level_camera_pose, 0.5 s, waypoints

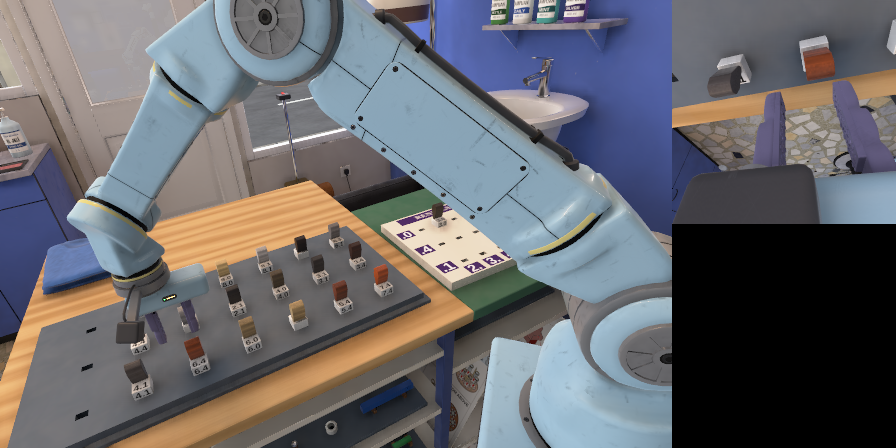R -292 388 424, 0 100 -1, 90 1 43, 34. Base. Camera 495, -5 48 88, 99 10 0
R427597356500600499590501543034 B500500500

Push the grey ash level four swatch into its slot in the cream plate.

R411599347499600500590501543034
